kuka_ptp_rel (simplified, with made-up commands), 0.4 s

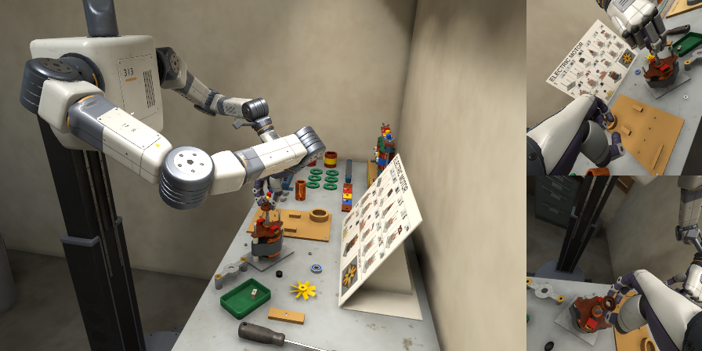R joints 62 10 -71 69 99 -96 -93, 464 25 179, -5 0 -100, -87 50 5, 21, tips 16 28 124, 24 67 126, 5 61 124, -10 43 56, -22 42 51. L joints 5 60 -22 126 48 -60 14, 438 250 178, 0 0 -100, -87 50 0, 10, tips 17 -29 106, 17 -65 108, 6 -44 74, -10 -40 66, -22 -39 59. Torso joints 904. Base. Camera 668 -846 644, -22 89 -39, 97 24 -1

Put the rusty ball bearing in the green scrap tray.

R: PTP_REL {A1 -2.30, A2 11.07, A3 2.76, A4 10.67, A5 1.04, A6 5.18, A7 9.18}
R: GRIP(6.7)
R: SET_thumb({thumb_x -0.1, thumb_y -5.8, thumb_z 2.3})
R: SET_index({index_x 0.5, index_y 2.8, index_z 1.9})
R: SET_middle({middle_x 0.8, middle_y 2.9, middle_z 1.9})
L: PTP_REL {A1 0.14, A2 -0.13, A3 -0.08, A4 0.10, A5 -0.15, A6 -0.23, A7 0.11}
L: GRIP(10.6)
